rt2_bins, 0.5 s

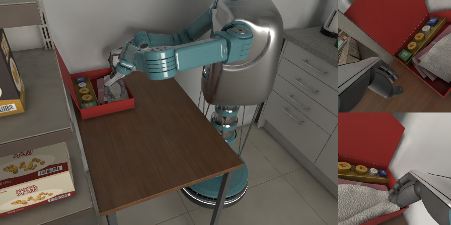R 615 -76 105, 24 15 -96, 95 -22 20, 1, tips 16 40 123, 21 54 125, 4 57 125. L 524 203 132, -16 -6 -99, -92 -35 17, 22, tips 15 -28 125, 21 -66 126, 4 -66 126. Base. Camera 222 1132 827, 6 -77 -63, -99 -11 4

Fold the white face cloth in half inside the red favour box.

0 162 133 114 132 131 125 247 127 123 130 128 132 129 128 128 129 128 128 128 128 128 128 195 128 128 128 128 128 128 128 128 128 128 128 128
